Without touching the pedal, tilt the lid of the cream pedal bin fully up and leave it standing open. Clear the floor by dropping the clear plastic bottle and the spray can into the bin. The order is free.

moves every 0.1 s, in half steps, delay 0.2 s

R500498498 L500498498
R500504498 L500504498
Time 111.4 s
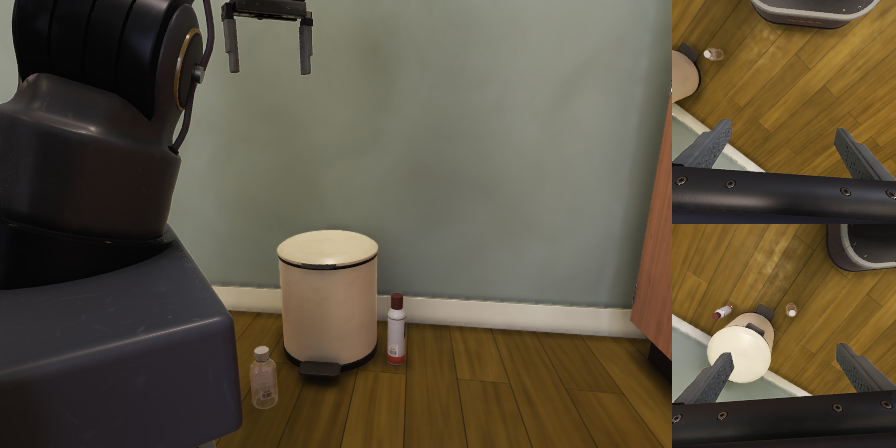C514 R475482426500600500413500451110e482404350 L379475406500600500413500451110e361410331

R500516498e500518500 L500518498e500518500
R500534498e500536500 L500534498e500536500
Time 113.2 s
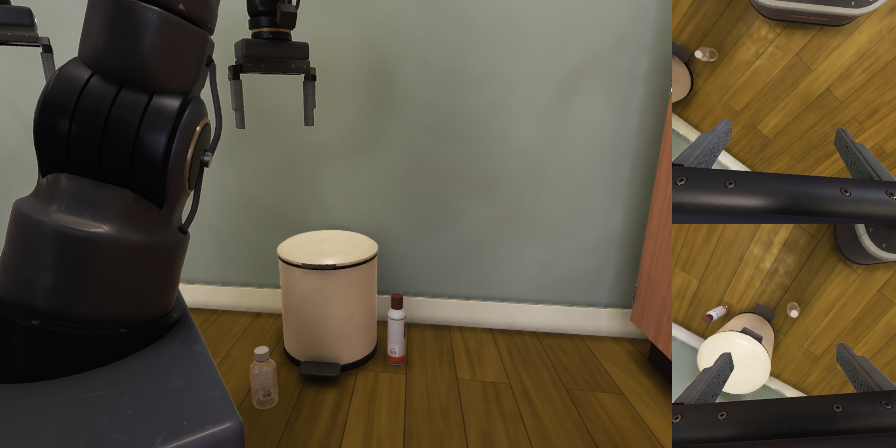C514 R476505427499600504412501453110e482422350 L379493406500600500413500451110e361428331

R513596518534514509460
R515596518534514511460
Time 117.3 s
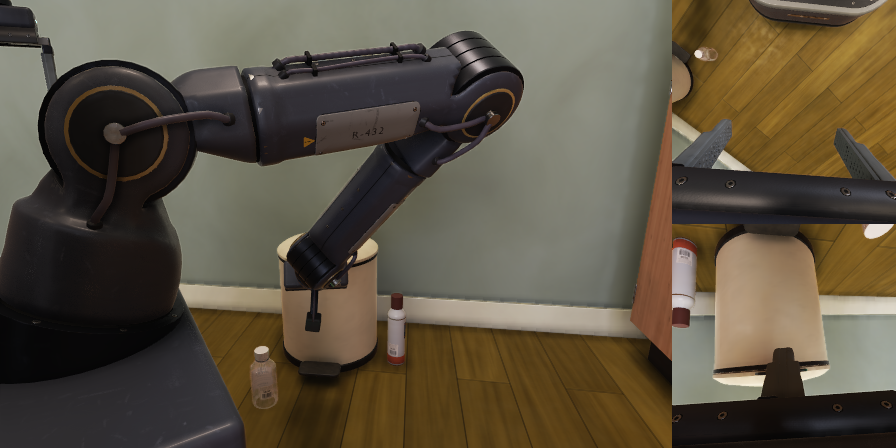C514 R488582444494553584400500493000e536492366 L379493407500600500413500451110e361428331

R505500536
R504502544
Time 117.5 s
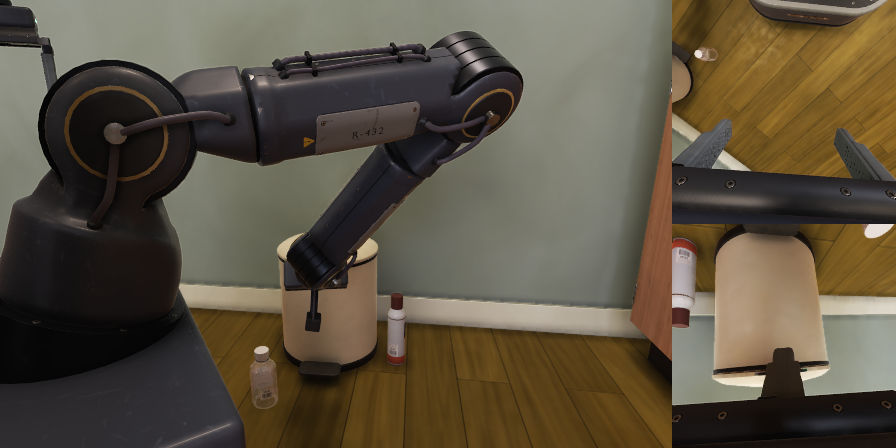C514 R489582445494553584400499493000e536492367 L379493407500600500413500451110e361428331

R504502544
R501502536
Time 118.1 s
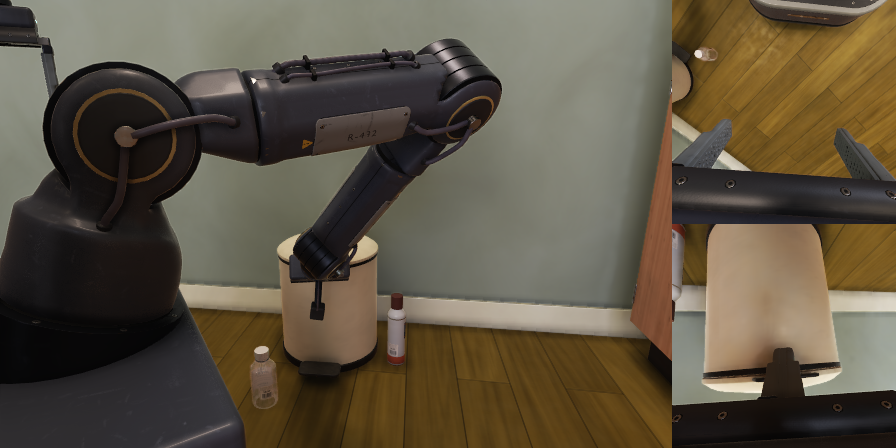C514 R490583457494553584400499493000e533493374 L379493407500600500413500451110e361428331

R499432506e491442493
R500412512502500500500
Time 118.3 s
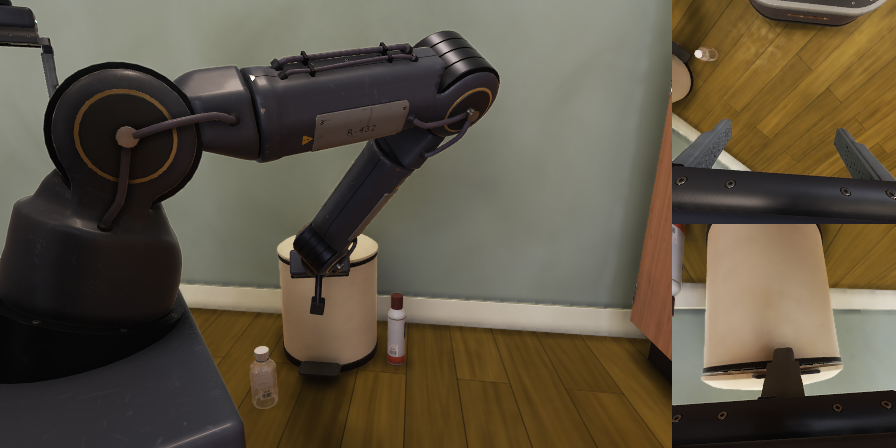C514 R490580457494553584400500493000e532491375 L379493407500600500413500451110e361428331

R501398520
R504388530
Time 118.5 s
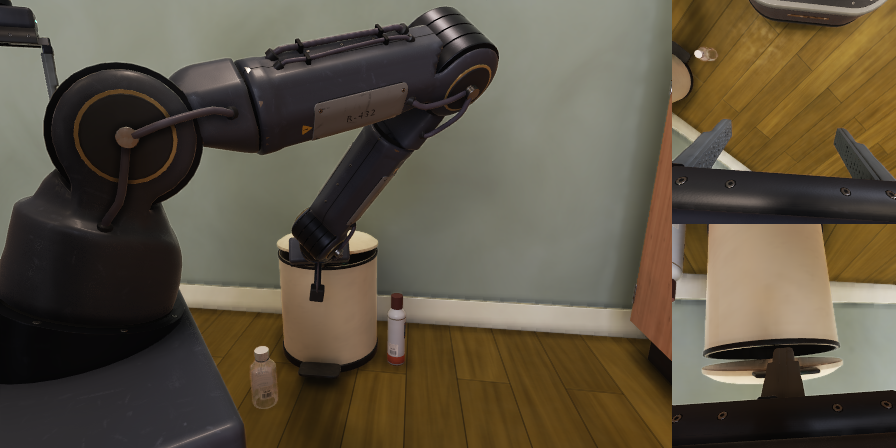C514 R490573458495553585400500493000e531485374 L379493407500600500413500451110e361428331

R506388540
R507392548
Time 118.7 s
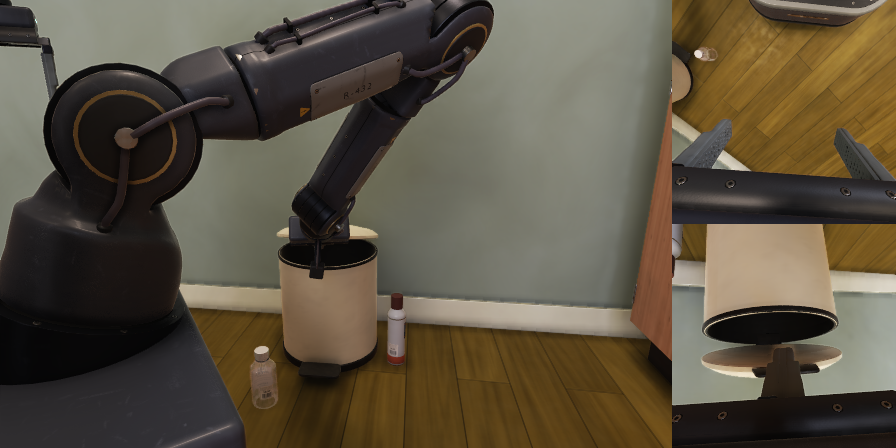C514 R490563460494553585400500493000e529475373 L379493407500600500413500451110e361428331

R508398555
R507400566
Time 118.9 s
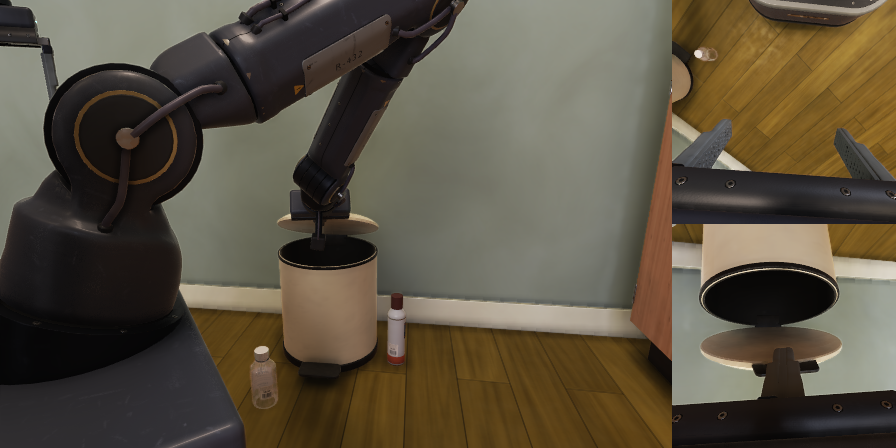C514 R491551464494553585400500493000e524464372 L379493407500600500413500451110e361428331

R508406572
R511416577
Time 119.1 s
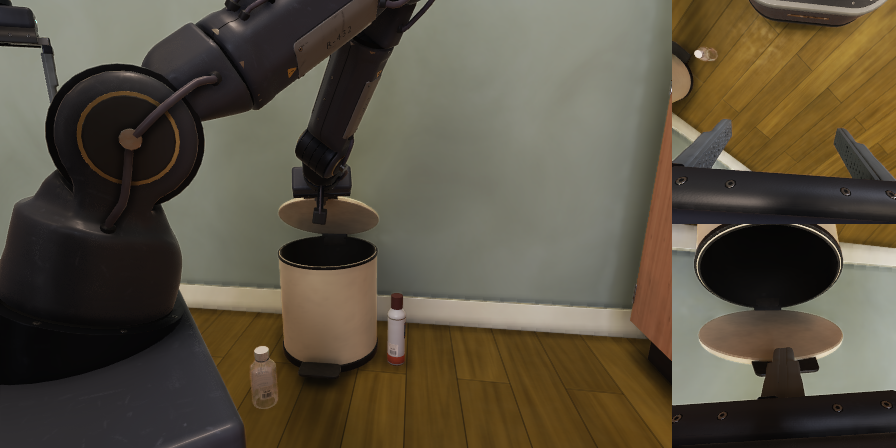C514 R492541471494553585400500493000e519456372 L379493407500600500413500451110e361428331

R514424585
R513432593
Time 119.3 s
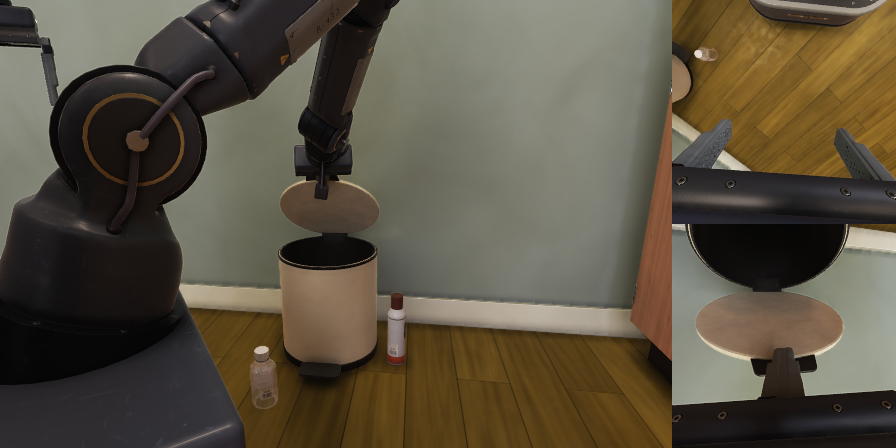C514 R492532478494553585400500493000e514450372 L379493407500600500413500451110e361428331

R513442595
R514446601
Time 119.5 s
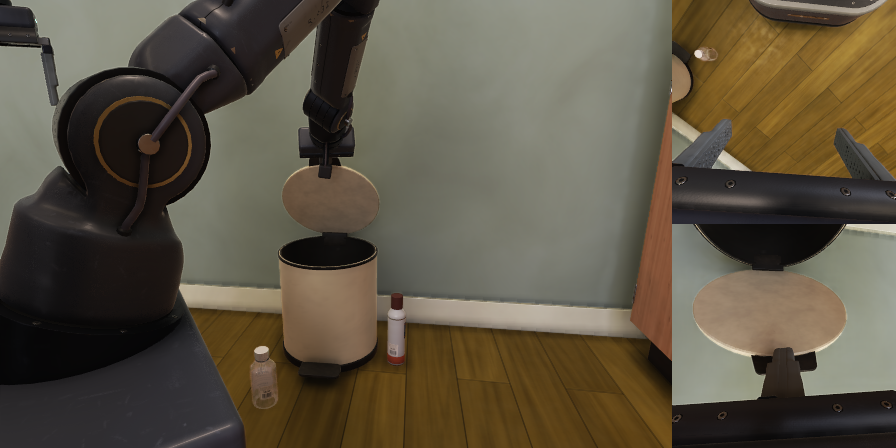C514 R494525488494553585400500493000e509447375 L379493407500600500413500451110e361428331

R514454599
R512464597
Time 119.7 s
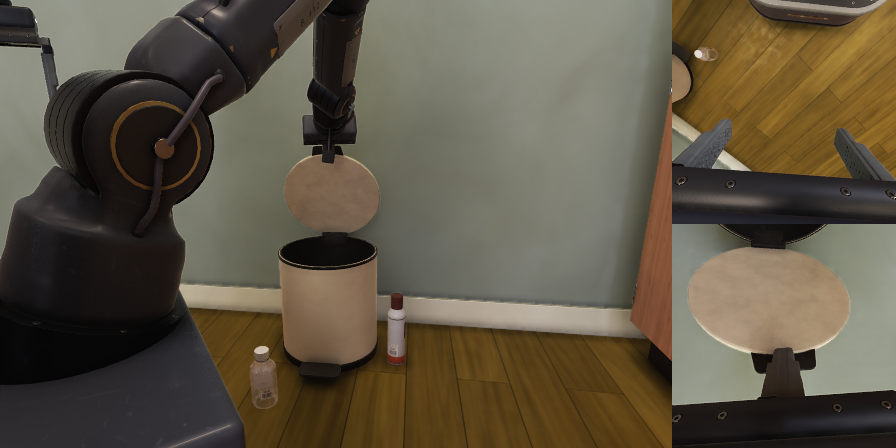C514 R495519498494553585400500493000e505446381 L379493407500600500413500451110e361428331

R511474591
R510484573
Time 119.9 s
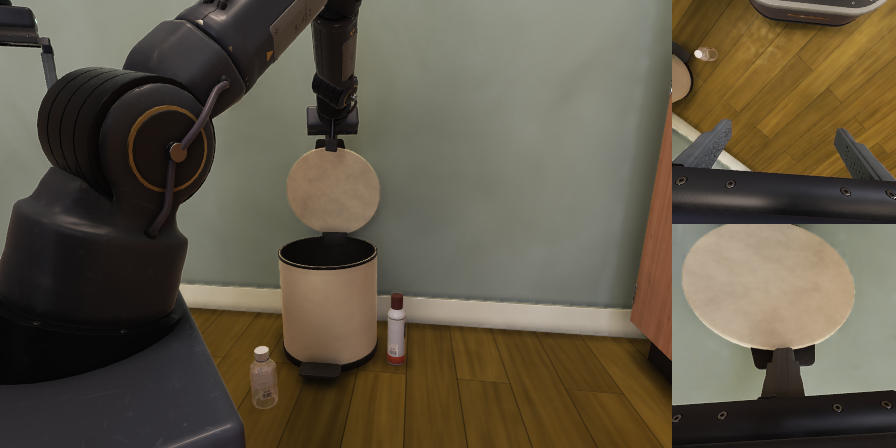C514 R497515508494553585400500493000e501448387 L379493407500600500413500451110e361428331

R509490553
R507494533
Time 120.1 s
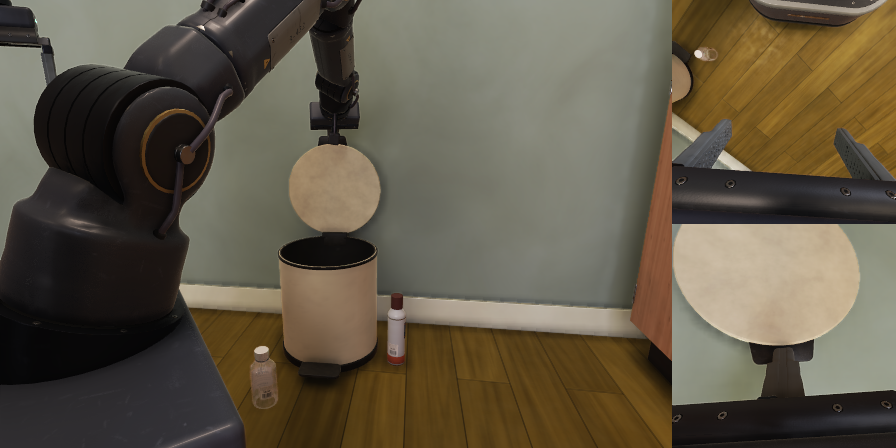C514 R498513518494553585400500493000e497452394 L379493407500600500413500451110e361428331

R503496518
R502496512
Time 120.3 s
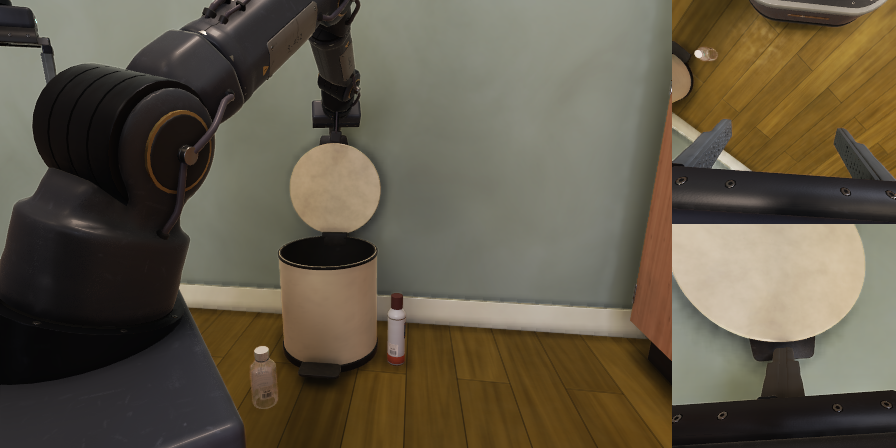C514 R499512523494553585400500493000e495456399 L379493407500600500413500451110e361428331

R502496512
hold
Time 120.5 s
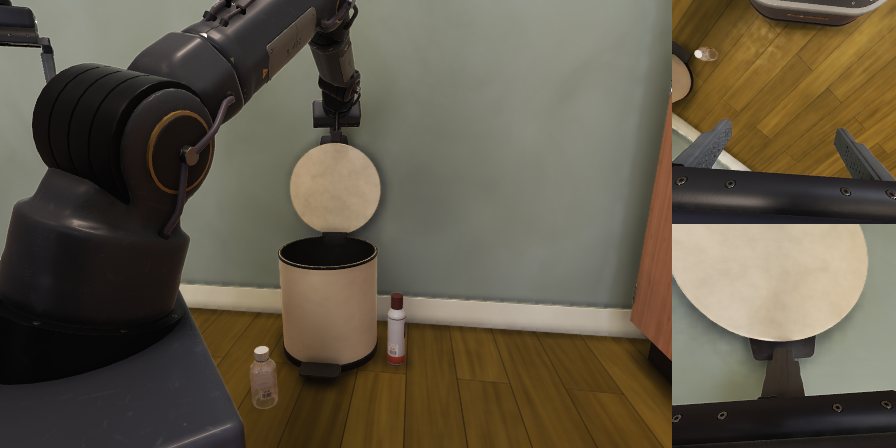C514 R499513524494553584400500493000e495457400 L379493406500600500413500451110e361428331

hold
R505502491502500498500
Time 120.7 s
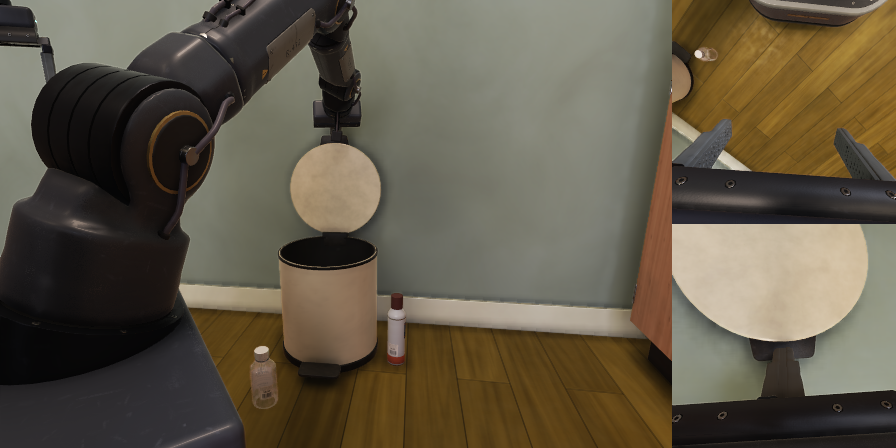C514 R499513525494554584400500493000e494458401 L379493406500600500413500451110e361428331

R511510474500498498500
R524530452496494499500
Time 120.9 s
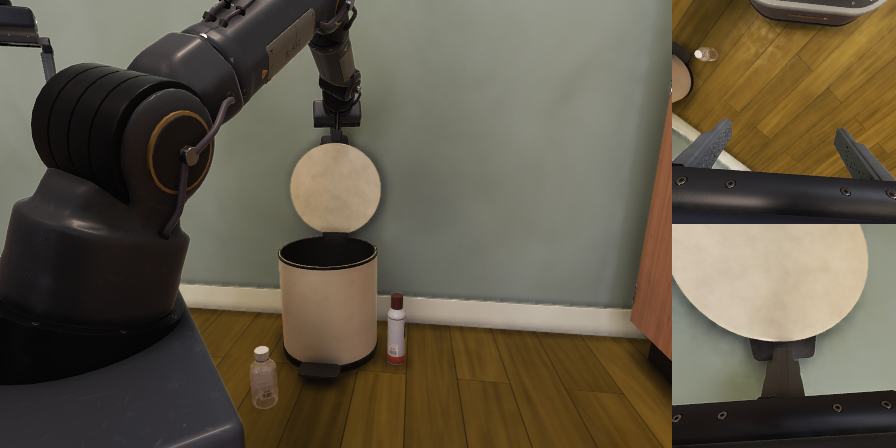C514 R499513525494554584400500493000e494458401 L379493406500600500413500451110e361428331

R532544439496492499500
R540558428494492499500
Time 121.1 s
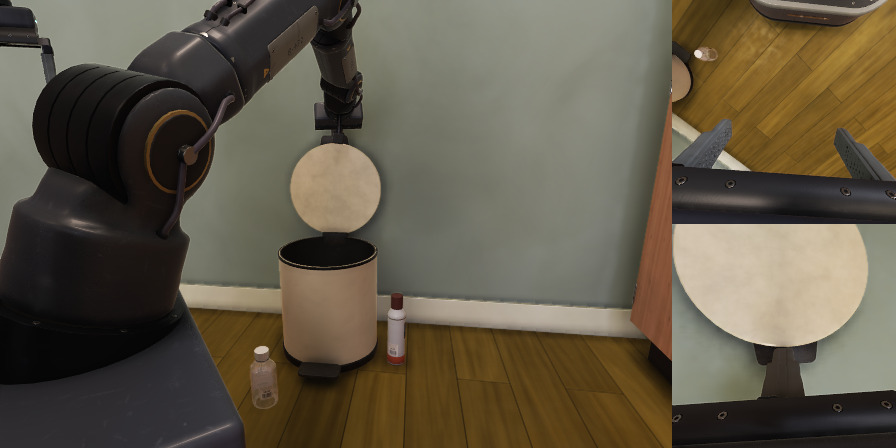C514 R501514522494554584400500492000e496457399 L379493407500600500413500451110e361428331

R542564427492490499510
R543568429492488497506
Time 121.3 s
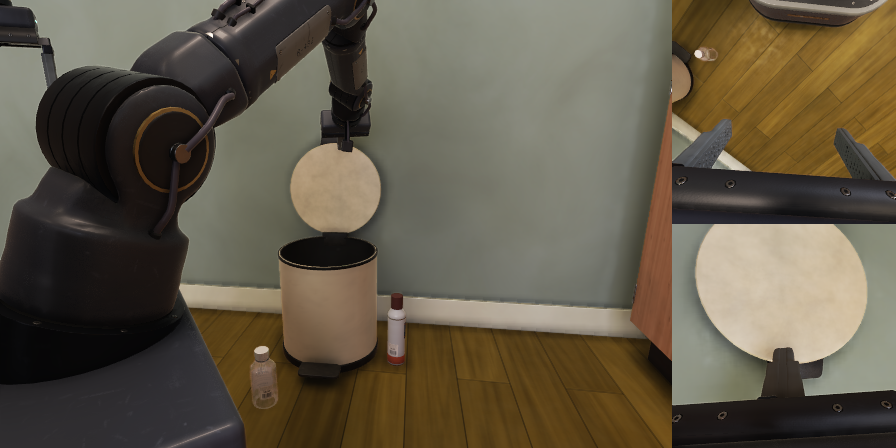C514 R504520515491556583401501489000e501457395 L379493407500600500413500451110e361428331

R543570429492488497519
R543572431490488497500e548528467
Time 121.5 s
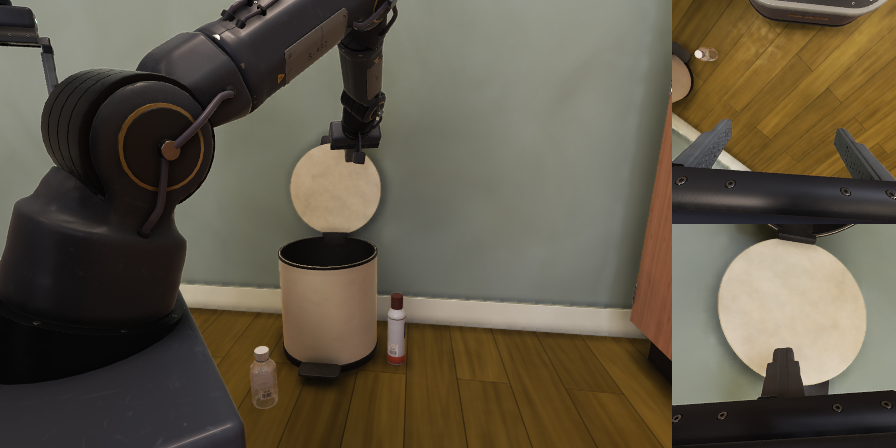C514 R509527507489558580401501485000e508459391 L379493407500600500413500451110e361428331

R543574433490488497535
R541576434490488497500
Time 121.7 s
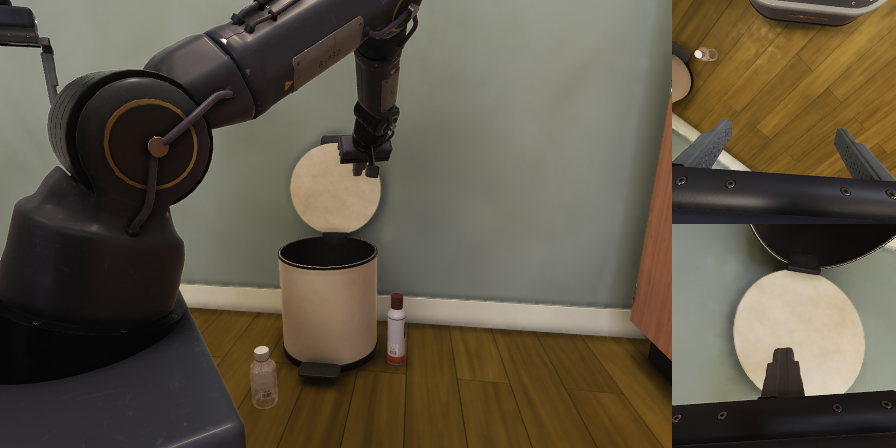C514 R514535500486561578402502481001e514462386 L379493406500600500413500451110e361428331

R545578431490488497540
R541576434490488497500
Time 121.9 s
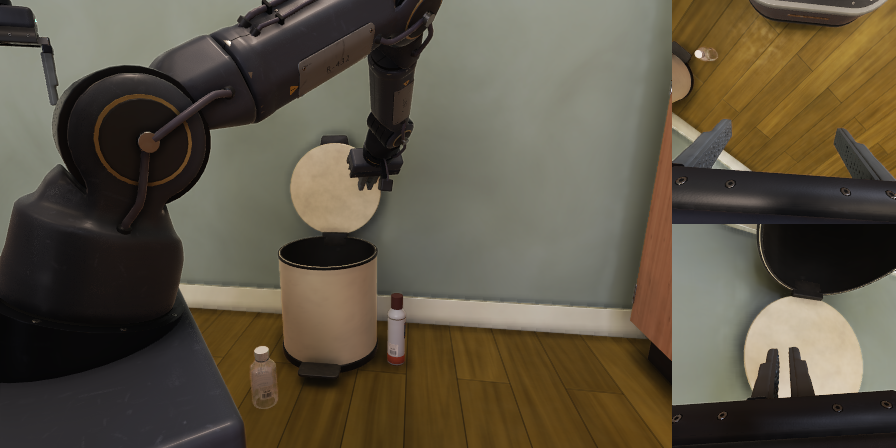C514 R518543493483564575403502477018e519464383 L379493407500600500413500451110e360428331

R541578436490488497528
R540576438490488497500
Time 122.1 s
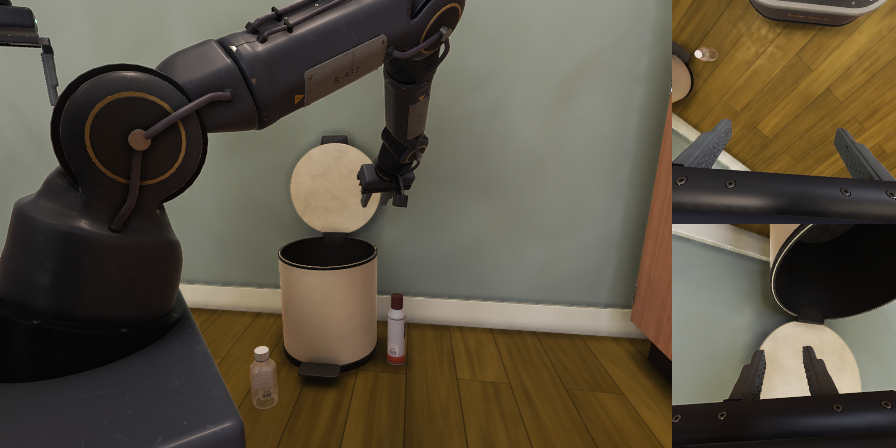C514 R523552486481567571404502472046e523469379 L379493407500600500413500451110e361428331

R542578438490488497517
R542582438490488497500
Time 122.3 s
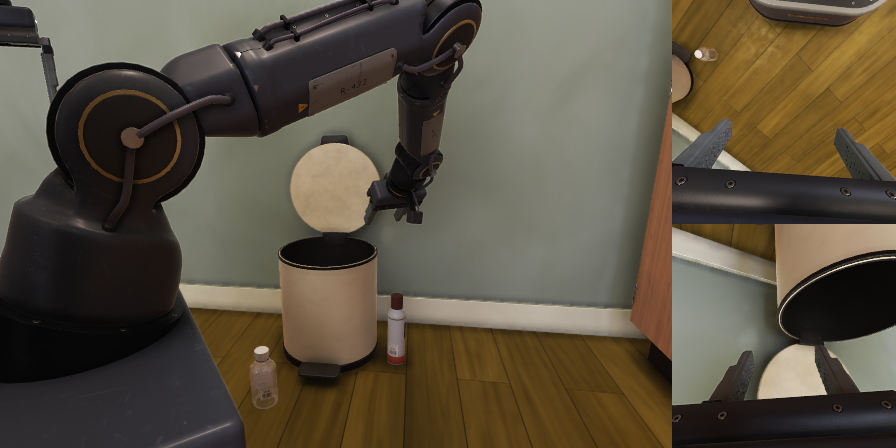C514 R527560479478570568405501468067e527473376 L379493407500600500413500451110e360428331

R538584442492488497500
R537586444492490497500
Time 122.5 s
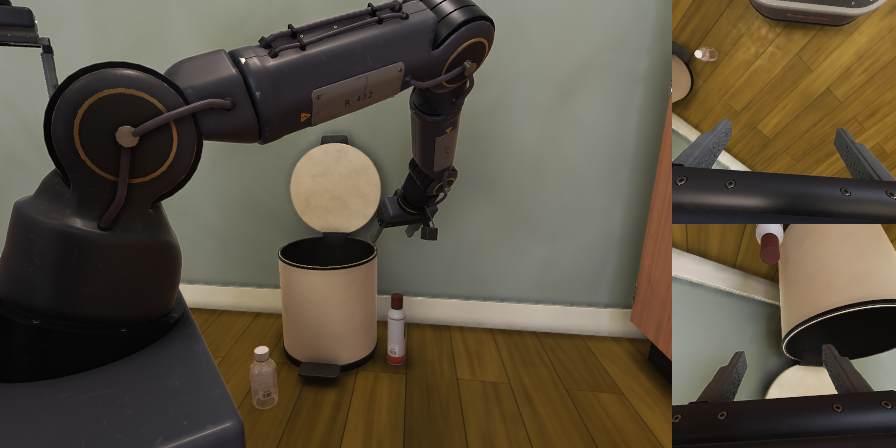C514 R531568473476573564407501464081e530478374 L379493407500600500413500451110e360428331

R533588447492490497500
R526582458494492497500
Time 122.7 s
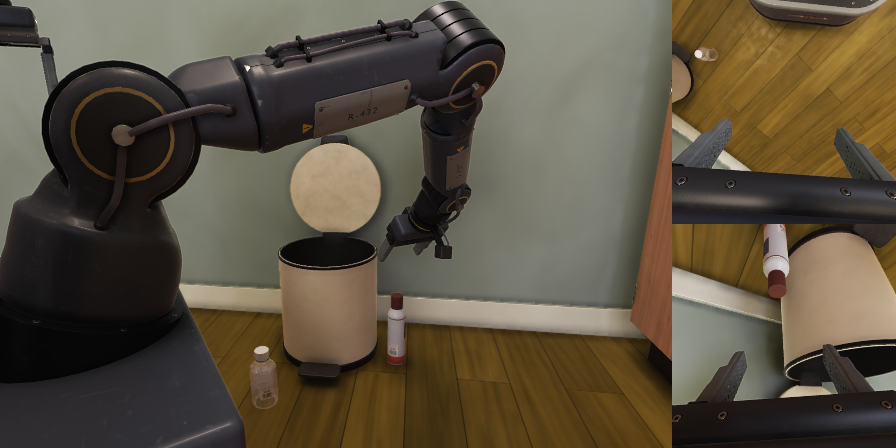C514 R535578467474575561408501460081e532484372 L379493407500600500413500451110e360428331

R518572471494494497500
R509552489496496499500
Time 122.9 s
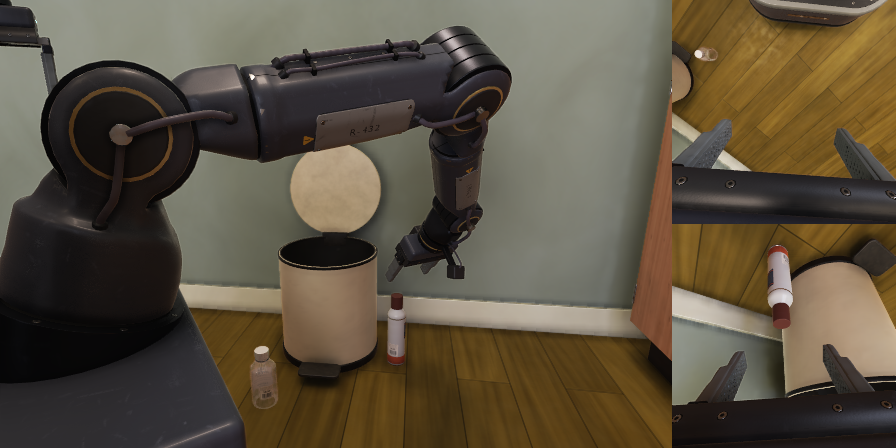C514 R538587461473577558410500457081e534491371 L379493407500600500413500451110e360428331

R502536498
R500516502
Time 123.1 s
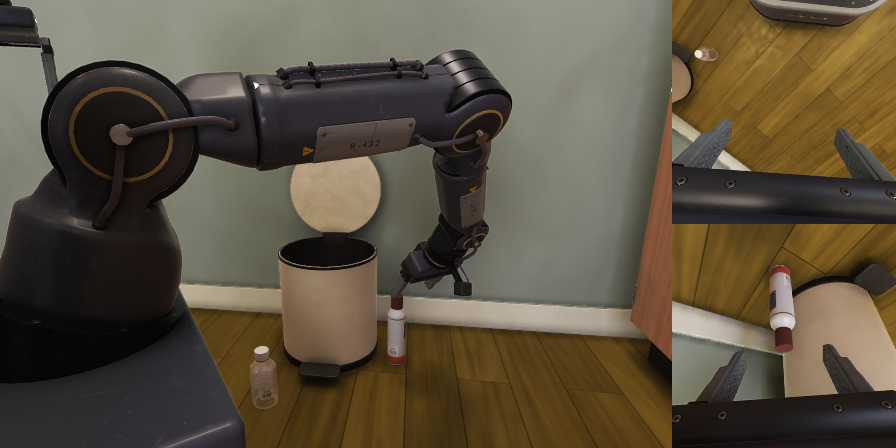C514 R540594459472578556411500455081e535496370 L379493407500600500413500451110e360428331

R500502500500498498500
hold
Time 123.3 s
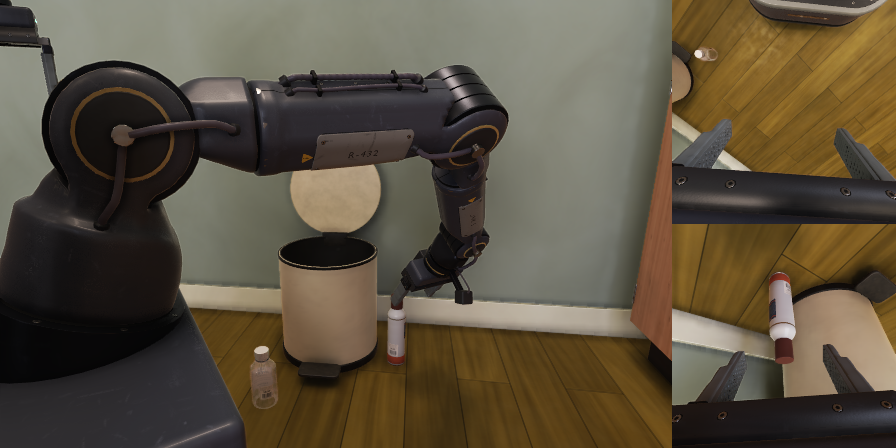C514 R540598459472578555411500454081e534500371 L379493407500600500413500451110e360428331

R500498500500500500500
hold
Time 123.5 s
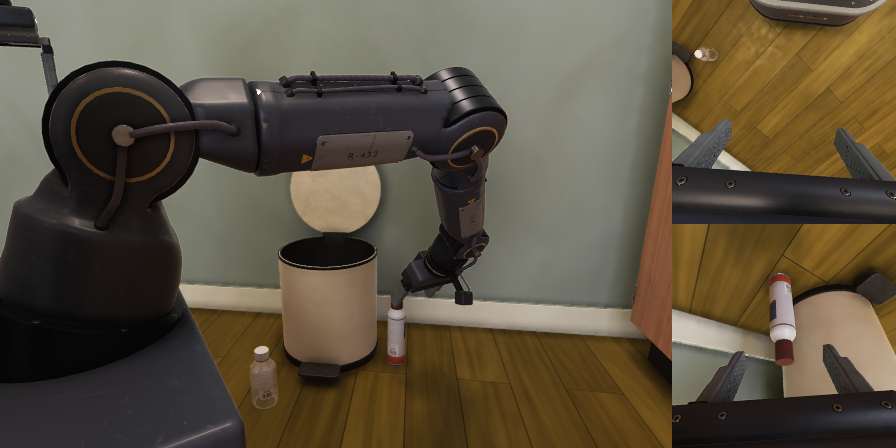C514 R540598459472579555411500454081e534501372 L379493407500600500413500451110e360428331

R498500502
R495508509
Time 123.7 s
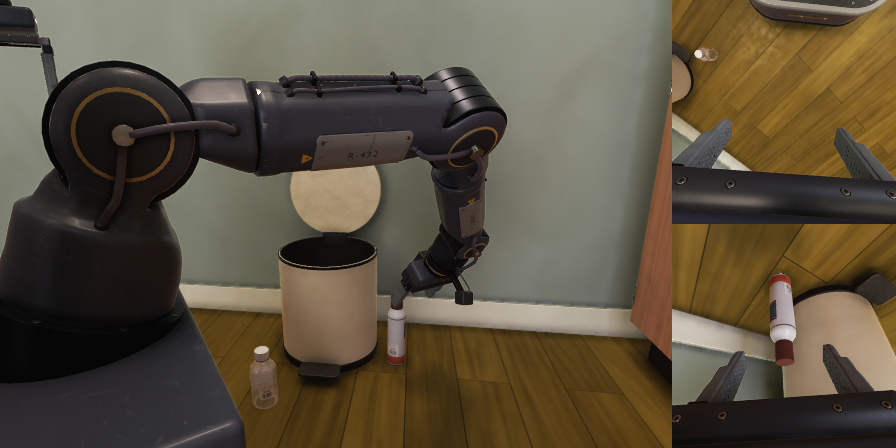C514 R540598459472579555411500454081e534501372 L379493407500600500413500451110e360428331

R490522518
R484542529
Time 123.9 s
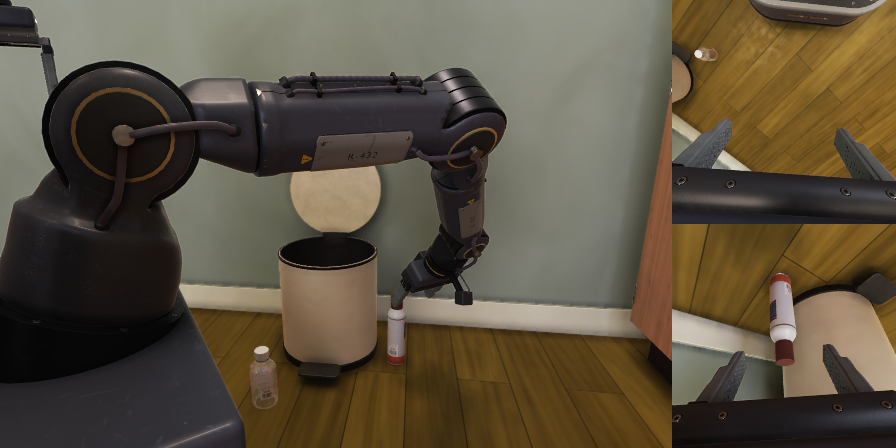C514 R540598460472579555411500454081e534501372 L379493407500600500413500451110e360428331

R481556539500500500494
R478562544
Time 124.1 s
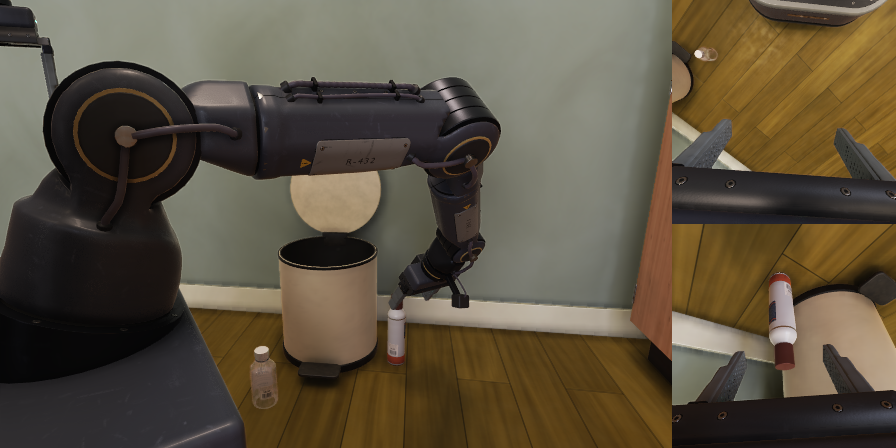C514 R539601462472579555411500454081e533503374 L379493407500600500413500451110e360428331

R478560544500500498482
R481552537
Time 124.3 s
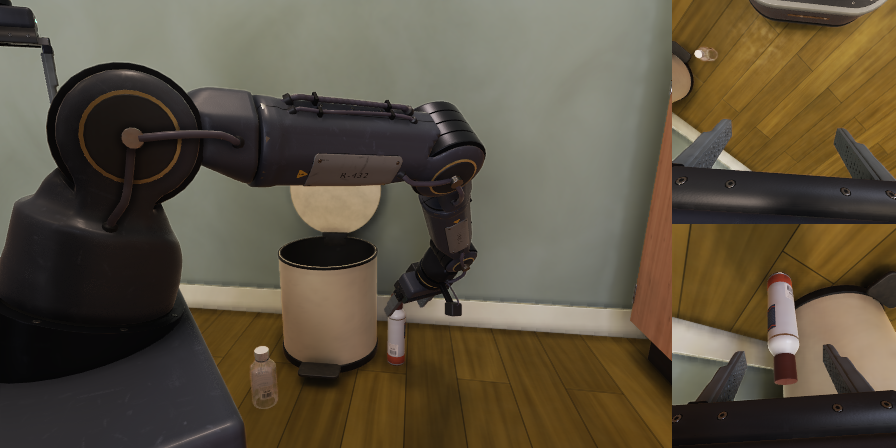C514 R537608466471579555411499454081e531510378 L379493407500600500413500451110e360428331

R484542531502500500493
R491526519
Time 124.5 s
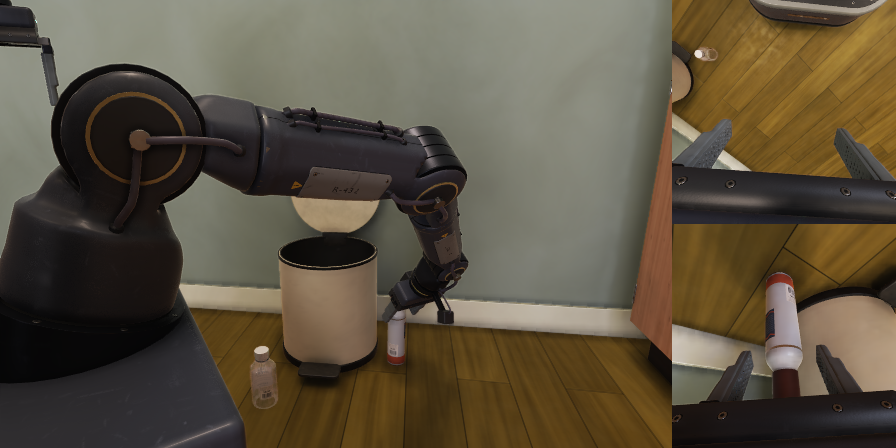C514 R535615471471579554411500454063e528517383 L379493407500600500413500451110e360428331

R493514511
R499504504
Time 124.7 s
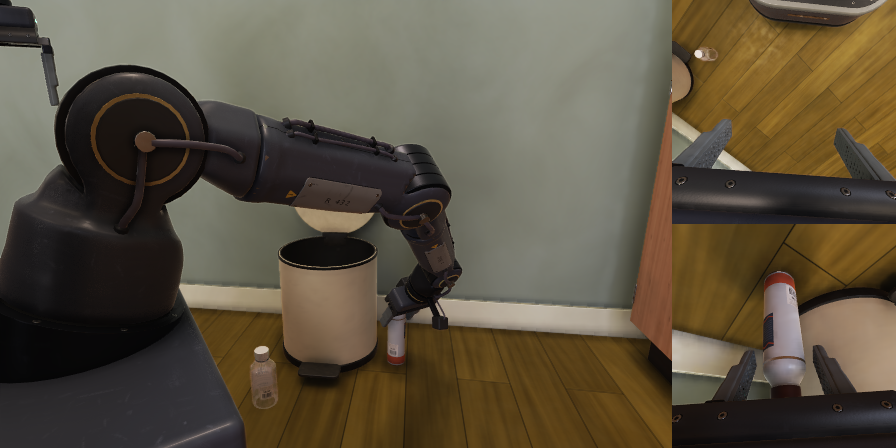C514 R533619474471579555411500454060e524523386 L379493407500600500413500451110e360428331

R500500500
hold
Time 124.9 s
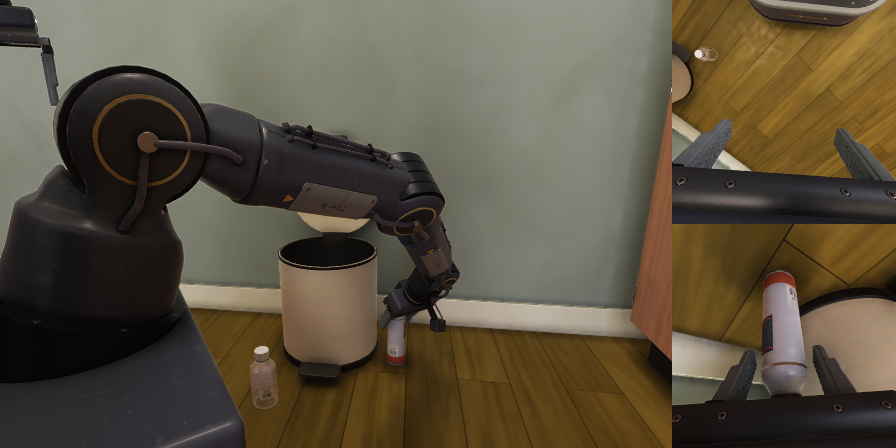C514 R533620475471578555411500454060e522525387 L379493407500600500413500451110e360428331

R500496500500502500460
R500498500500502500460
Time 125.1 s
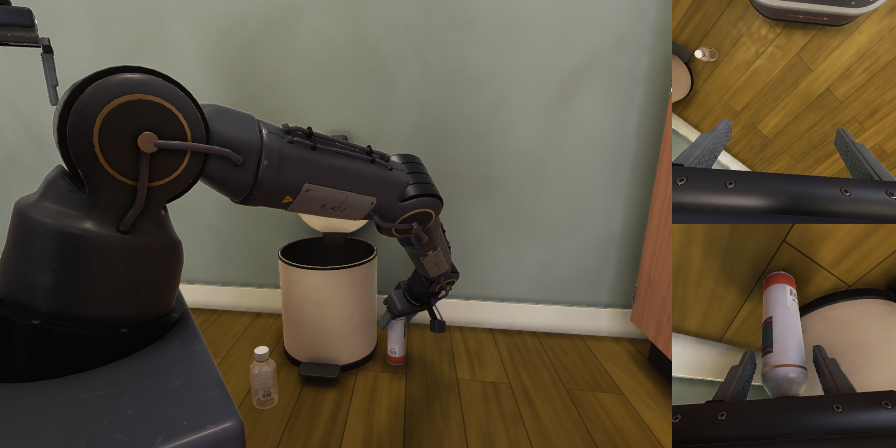C514 R533620475471578555411500454060e522526387 L379493407500600500413500451110e360428331

R500496500500500500460
hold
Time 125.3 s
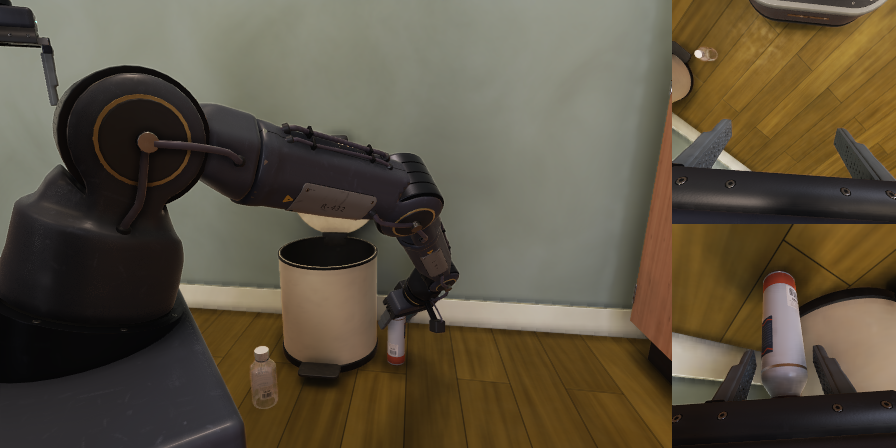C514 R533620475472579555411500454060e522526387 L379493407500600500413500451110e360428331

hold
R500498500500500500460
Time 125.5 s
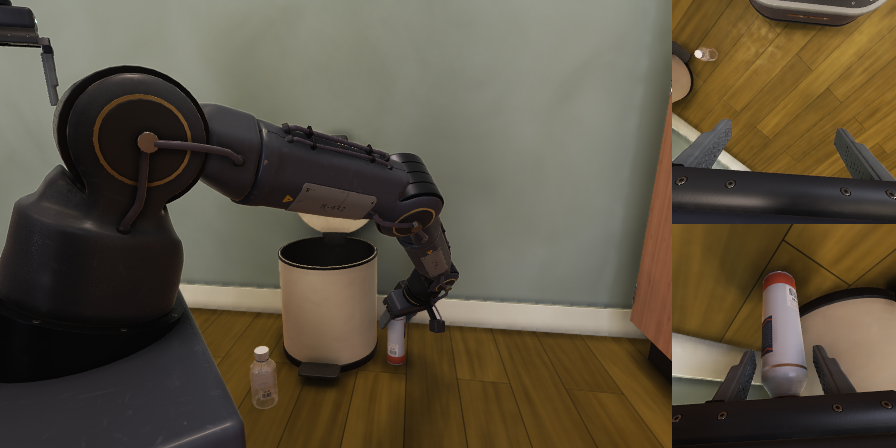C514 R533620475472579555411500454054e522526387 L379493407500600500413500451110e360428331

R500498500500500500490
R500498500500500500490
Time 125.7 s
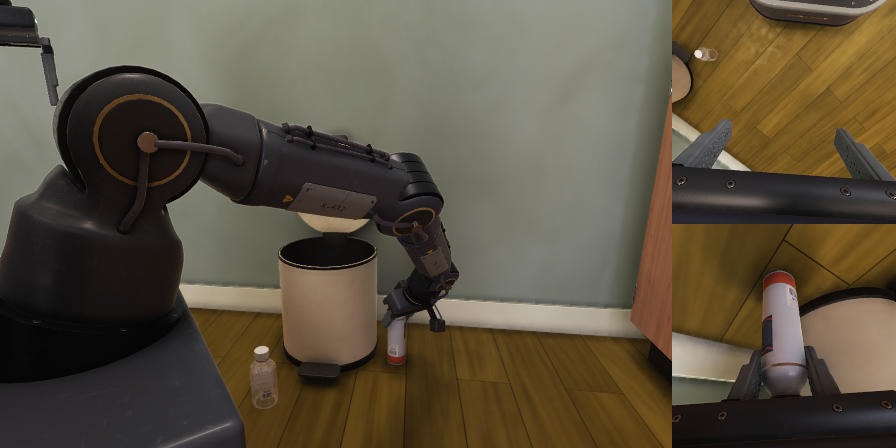C514 R533620475471579555411500454041e522525388 L379493407500600500413500451110e360428331

R500496498500500500490
R500486498
R500470500
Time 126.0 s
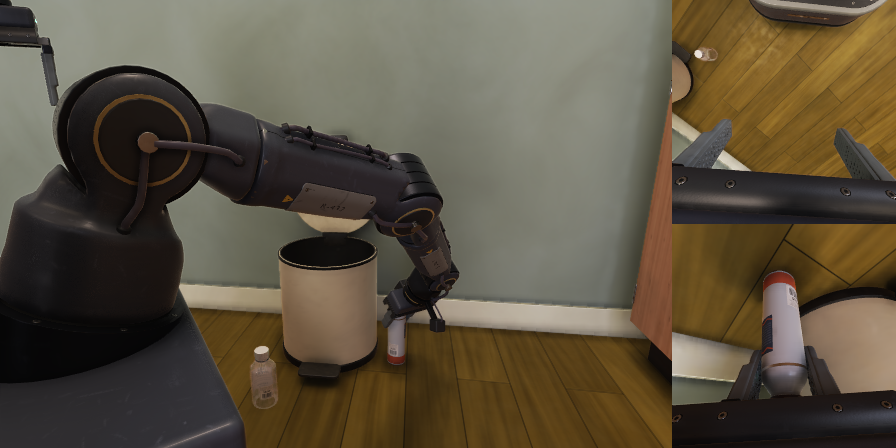C514 R533620475471579555411500454041e522526388 L379493407500600500413500451110e361428331

R500450502
R500438500
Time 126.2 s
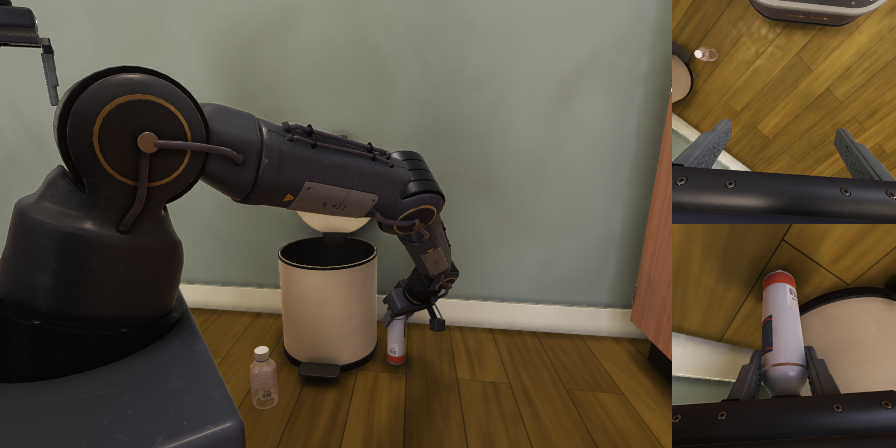C514 R533619475471579555411500454041e522525387 L379493407500600500413500451110e361428331

R500436498
R502442498
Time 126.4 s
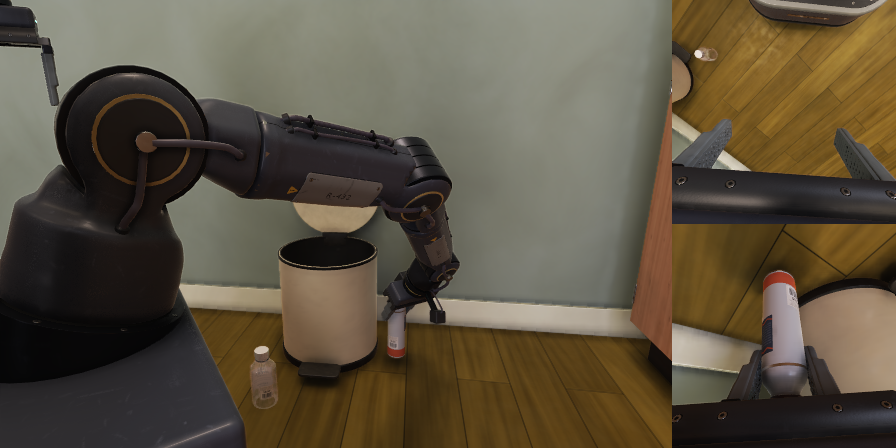C514 R533614475472579555411500454041e524520387 L379493407500600500413500451110e360428331

R500458500
R500470500
